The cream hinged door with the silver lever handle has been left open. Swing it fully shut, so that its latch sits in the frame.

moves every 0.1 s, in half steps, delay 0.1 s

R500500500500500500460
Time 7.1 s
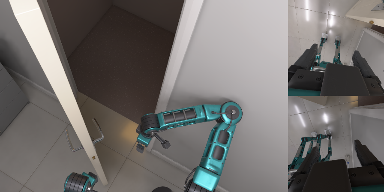C564 R521784334499600500548500588094e594729345 L465769278500600500548500588094e449714206

R498498499502500501460 L496500494
R494494499504498502460 L491500482
R485486500510494502460 L480500462
R477478498515492505460 L468500441
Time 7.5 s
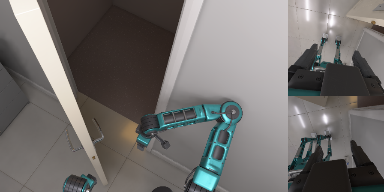C564 R520783334499600502547499588069e594728345 L464769275500600500548500588094e448714204

R465468495521490508460 L461500429
R457458493525486512460 L458500425
R454450490529484514460 L463500432
R455448488529482514462 L471500444e494500442
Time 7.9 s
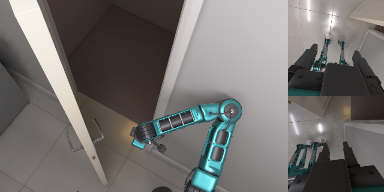C564 R512775332491598519539486591033e588715342 L455769259500600501548499588094e443715189

R453446487528482515500 L478500461
R454444485527482517500 L487498476
R455444483526482515500 L494500489
R454444481526480515500 L498500495
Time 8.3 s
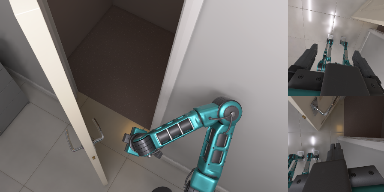C564 R502763329476589538529469591000e582703337 L451769252500600501548499588094e442716179

R452444480525480516500
R451444477525480516500
R452444475525480516500
R450444474525480516500e480476482
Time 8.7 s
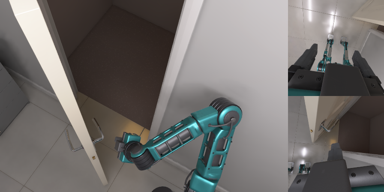C564 R491750324459577550520454587000e578694331 L451769251500600500548500588094e442716178

R449444476525480516500e471488495
R447446475525480516500e468492498
R445448476527480517500e465496499
R443448476527482517500e458504505 L500500500
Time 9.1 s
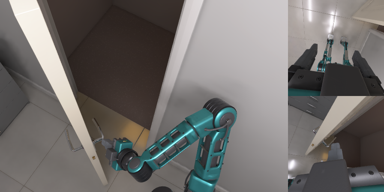C564 R479738318443560556514440578000e571690328 L451769251500600500548500588094e442715178

R442448477527482517500e452508508
R438452482528482515500e451506506
R435454487528486515500e449506500
R432458490530488516500e444512502
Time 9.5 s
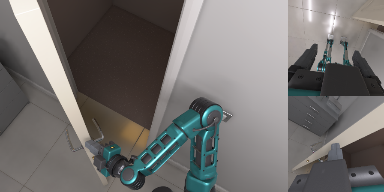C564 R466727314429539558513425565000e561691329 L451768252500600500548500588094e442715178

R430462503533492515500e438522509
R429468520533496513500e438528511
R436478534531502510500e443536513
R446486541527506508500e449548520
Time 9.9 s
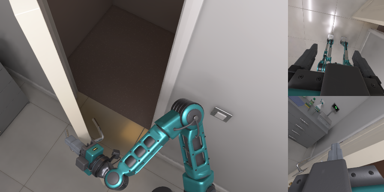C564 R450719316423517562518413546000e548695330 L451768252500600500548500588094e442715178

R460492543521508508500e459548521
R472496540515510505500e470538517
R484498530512508503500e482526511
R491500520505504503500e490518507
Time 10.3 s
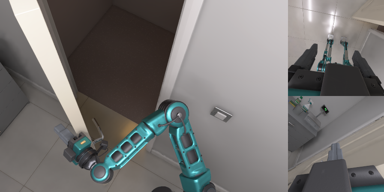C564 R442717325427504569525408532000e538704334 L451768252500600500548500588094e442715178

R495500511502502501500
R498500504
hold
hold
R502500501
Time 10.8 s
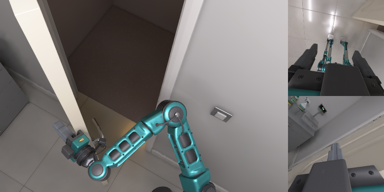C564 R441717327428503570526408530000e537707335 L451769251500600500548500588094e442715178

R505500503500502500500
R510500502500504500500e504490495
R517500506500506500500e512482493
R526500510500508500500e517484497
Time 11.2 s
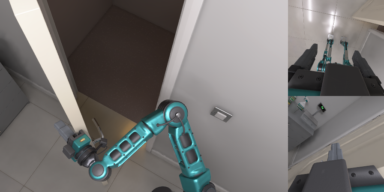C564 R443717328430503571526408529000e538706335 L451769251500600500548500588094e442715178

R539500516500510500500e520492505
R552500522500514500500e524498509
R566500529498518499500e532500511
R575500533498522499500e538500513
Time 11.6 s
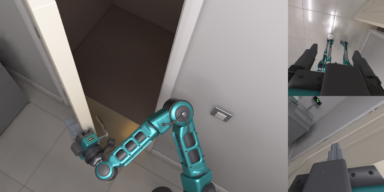C564 R452717331437503577529408527000e542703335 L451769251500600500548500588094e442715178

R583498539498526499500e543488507
R586498543498528499500e548482501
R583498545498528499500e547488502
R582500547498528499500e547486500
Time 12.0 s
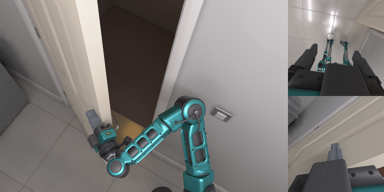C564 R470717340453504588533408522000e551701336 L451769251500600500548500588094e442716178

R578500550498530499500e547480493
R577500553498530499500e548484492
R573500556498528499500e551486491
R570500559498526499500e549486490
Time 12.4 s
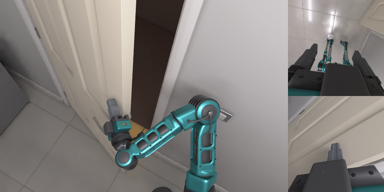C564 R487717352474506596536408515000e562698336 L451769251500600500548500588094e442716178

R565500559498526499500e543492494
R561500559498526499500e538496494
R556500559498524499500e534496494
R553500558498522499500e528492491
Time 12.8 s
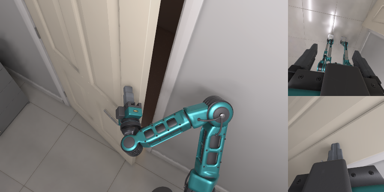C564 R502717365493507600538408509000e572696334 L451769251500600500548500588094e442716178

R548498553497520501500e523492489
R544498552499520502500
R539500549500520500500
R537500548498518499500e510500498
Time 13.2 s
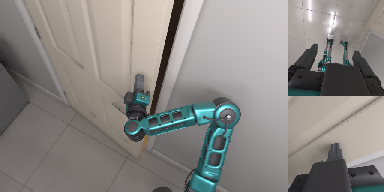C564 R512717377509508599540408504000e578696333 L451769251500600500548500588094e442716178

R536500546498516499500e508492493
R533500542500516500500e504496495
R526500539500514500500
R522500537500512500500
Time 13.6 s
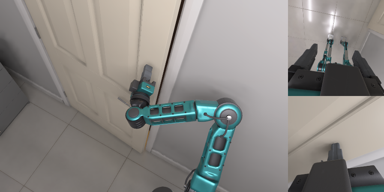C564 R520717387521509597540408500000e580695332 L451769251500600500548500588094e442715178

R521500534499510502500
R519500531499510502500
R517500526500510500500
R514500522500506500500
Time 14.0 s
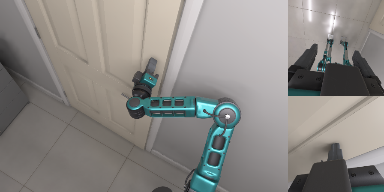C564 R524717395529510595540408497000e580696333 L451768251500600500548500588094e442716178

R511500518
R512500521500500500500
R514500526500498500500
R515500529e516514508
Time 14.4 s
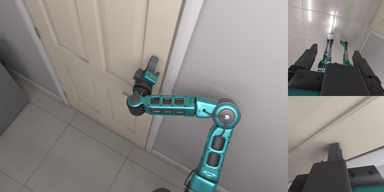C564 R525717396530510595540408497000e580697333 L450769251500600501548499588094e442716178

R514500526500498500500
R512500521
R508500517500498500500
R510500520e509496495
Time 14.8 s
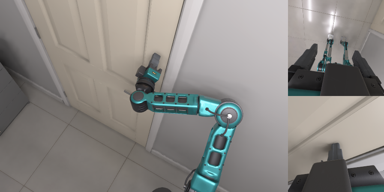C564 R527717399529510595540408498000e582699334 L450769251500600501548499588094e442716178

R512500521501498498500e507494494
hold
hold
R509498513502500501500
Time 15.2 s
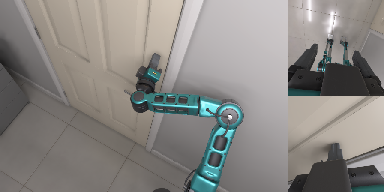C564 R527717399528510595540408498000e583698333 L450769251500600501548499588094e442715178

R505498503502500501540
R500496480502500501540
R493492455500500500540
R481490436501498498540
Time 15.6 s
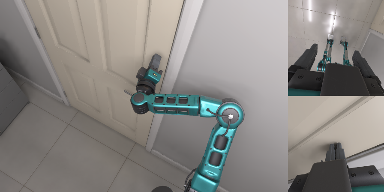C564 R527717396528510595540409498011e582697332 L451768252500600500548500588094e442715178

R479492433501500498540
R480496435500500500540e479484488
R482496439500500500540e480486491
R484494449500500500540e481486489
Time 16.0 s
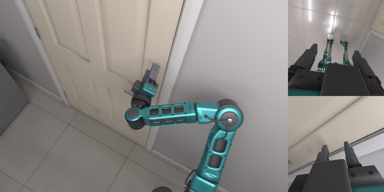C564 R522715382528510596540408498047e579692329 L451769251500600500548500588094e442716178

R487494461500500500540
R492498474500500500534
R496498485
hold
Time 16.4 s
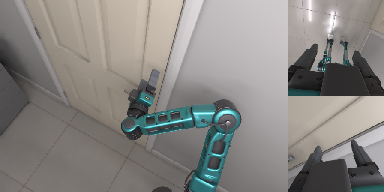C564 R520714374528509596540408497083e576689327 L451769251500600500548500588094e442716178

R498500499
hold
R500500500
hold
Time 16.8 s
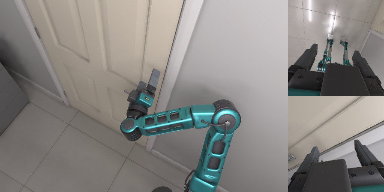C564 R520714373528509596540408497094e575689327 L451769252500600500548500588094e442716178

hold
hold
hold
hold
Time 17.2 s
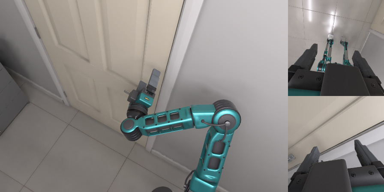C564 R520714373528509596540408497094e575689326 L451769251500600500548500588094e442716178

hold
hold
hold
hold
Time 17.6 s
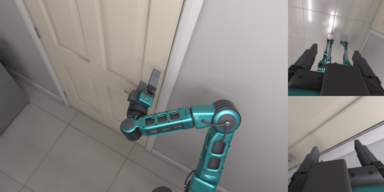C564 R520714373528509596540408497094e575689326 L451769251500600500548500588094e442716178

done
